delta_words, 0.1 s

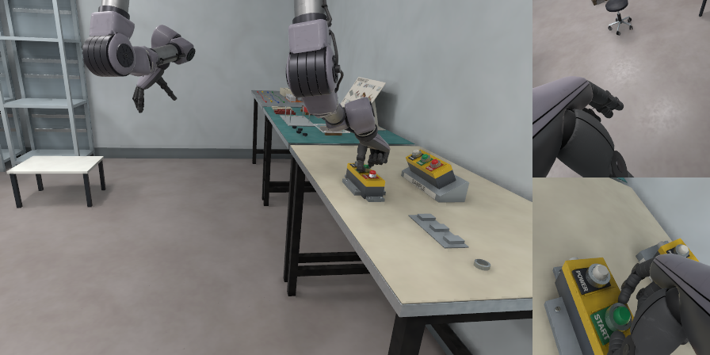R 334 351 1079, 0 100 -1, 73 1 68, 20, tips 15 23 109, 23 70 110, 5 44 68, -12 41 60, -27 39 55. L -375 188 1273, 23 92 33, 95 -28 13, 96, tips 15 12 123, 26 -105 124, 5 -106 125, -16 -106 122, -40 -102 103. Base. Camera 1211, 1 34 94, 100 -4 0

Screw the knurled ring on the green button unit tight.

R right 1 away 2 tipaway 1 ccw 20 close 1t500500500i500500500m500499505r500499504l500499504 L right 0 tipaway 0 B500500500
